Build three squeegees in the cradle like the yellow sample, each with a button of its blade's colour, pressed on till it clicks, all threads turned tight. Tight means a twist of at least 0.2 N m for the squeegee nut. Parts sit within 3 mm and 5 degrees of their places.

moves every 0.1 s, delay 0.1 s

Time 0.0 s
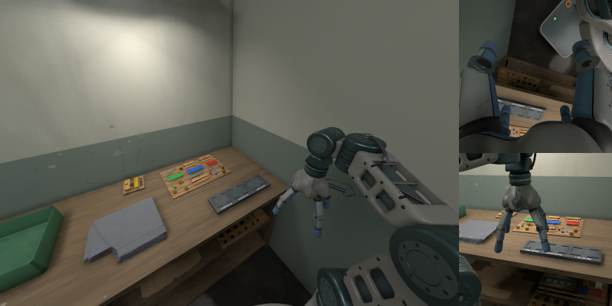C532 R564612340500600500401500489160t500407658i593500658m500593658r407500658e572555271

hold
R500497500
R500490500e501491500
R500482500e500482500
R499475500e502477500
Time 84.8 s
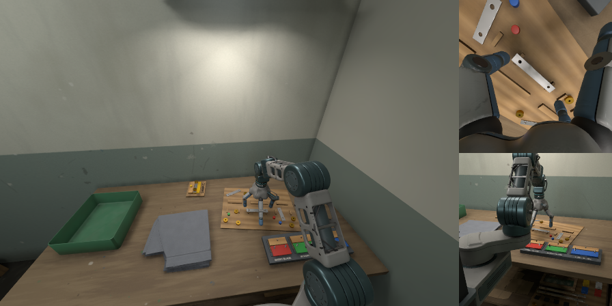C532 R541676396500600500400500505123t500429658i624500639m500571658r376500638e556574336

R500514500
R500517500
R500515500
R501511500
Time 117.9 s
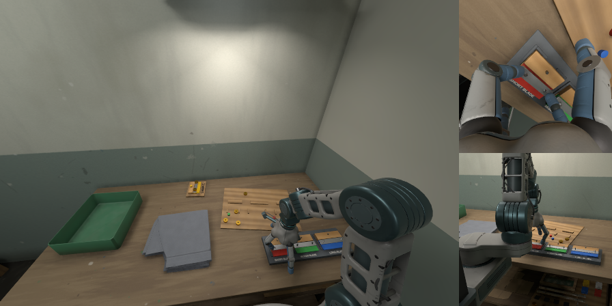C532 R558677343502600501599498512062t500460656i597500656m500542657r403500656e570557296

R500493500
hold
hold
hold
R501500500499500500500
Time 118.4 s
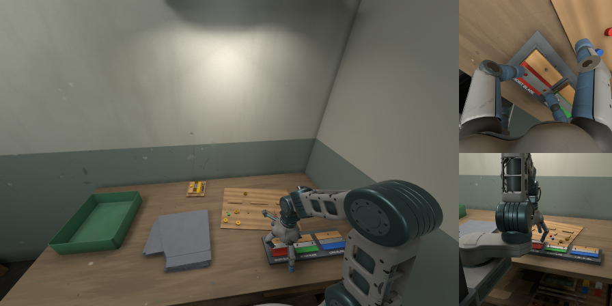C532 R558675343502600501599498512062t500460656i597500656m500542657r403500656e570557294

R500501500
R500502500
R500502500
hold
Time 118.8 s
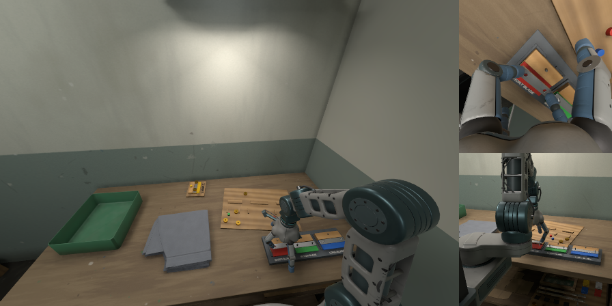C532 R558675343502600500599498512062t500460656i597500656m500542657r403500656e570557295

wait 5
R499501500
R499503500
R500506500
R500508500
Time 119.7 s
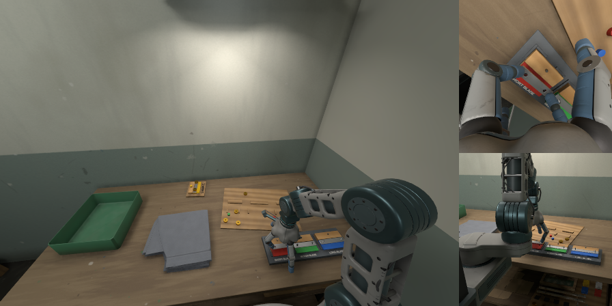C532 R558676343502600500599498512062t500460656i597500656m500542657r403500656e569557296

R500508500
R500506500
R500504500
R500502500
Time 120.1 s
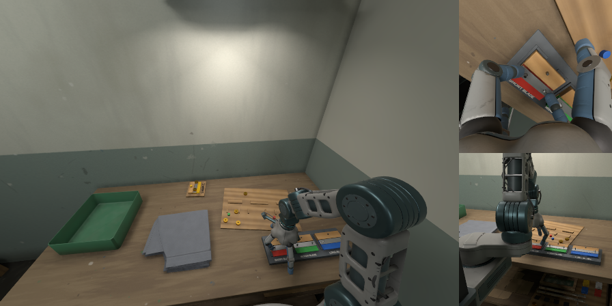C532 R558679343502600500599498512062t500460656i597500656m500542657r403500656e569558299

hold
hold
R500497500
R500492499
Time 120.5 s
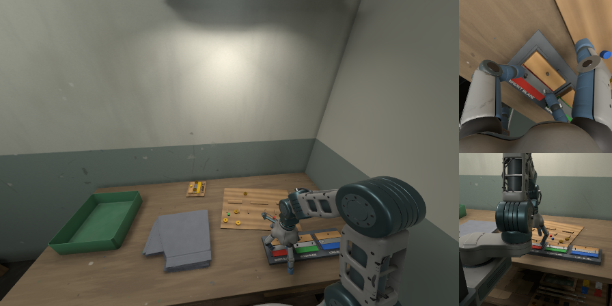C532 R558679343502600500599498512062t500460656i597500656m500542657r403500656e569558298

R500488499
R500488500
hold
hold
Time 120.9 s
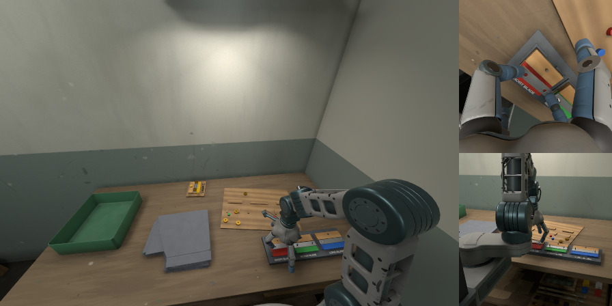C532 R558675343502600501599498512062t500460656i597500656m500542657r403500656e570557295

R500500500
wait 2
R500499500500501500500
R501500499
R501501499501501500500
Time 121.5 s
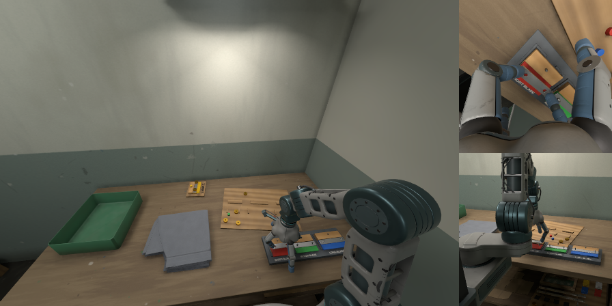C532 R558675343502600500599498512062t500460656i597500656m500542657r403500656e570557295

R500503500
hold
hold
hold
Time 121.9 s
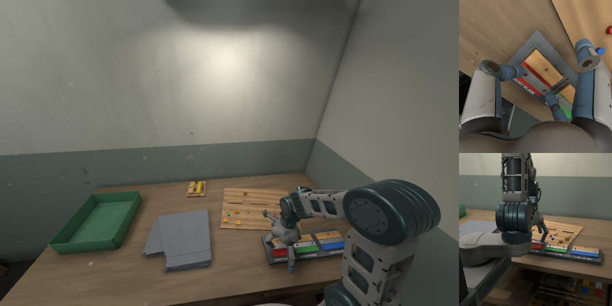C532 R558676342502600501599498511062t500460656i597500656m500542657r403500656e570557295

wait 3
R500501500
R500503500
R500505500
R500508500
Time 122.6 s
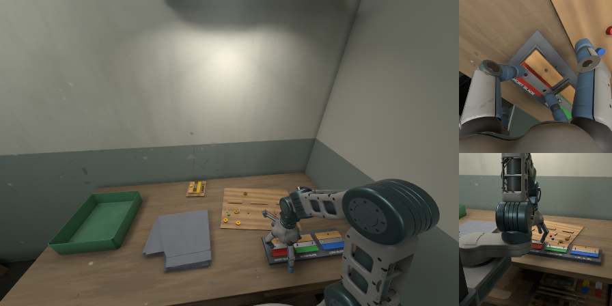C532 R558676343502600501599498511062t500460656i597500656m500542657r403500656e570557296

R500509499
R500507500
R500504500
hold
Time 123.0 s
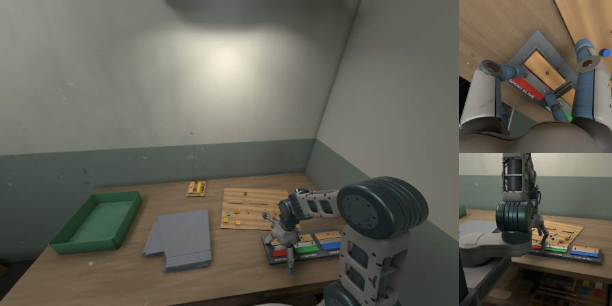C532 R558679342502600501599498511062t500460656i597500656m500542657r403500656e569558298

hold
R500497500
R500491500
R500488500
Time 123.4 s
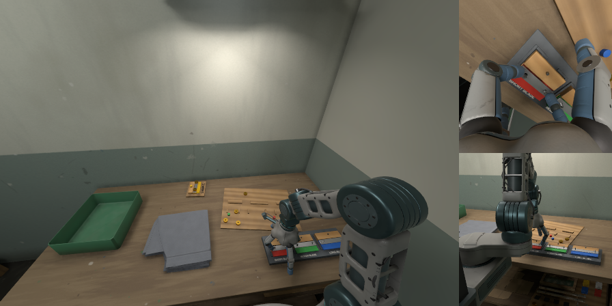C532 R558678342502600501599498511062t500460656i597500656m500542657r403500656e569557297

R500489499
R500493500
hold
hold
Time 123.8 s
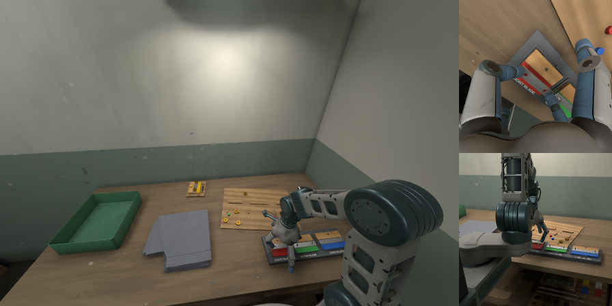C532 R558675342502600501599498511062t500460656i597500656m500542657r403500656e570557294

hold
hold
R500501500499499501500
R500502500
R501503500500500500500
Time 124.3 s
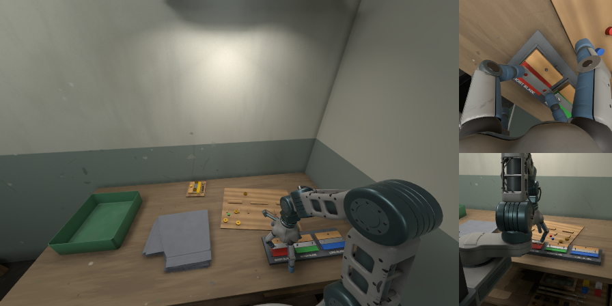C532 R558675342501600500599499512062t500460656i597500656m500542657r403500656e570557295

hold
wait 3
R499500501
hold
R500501500
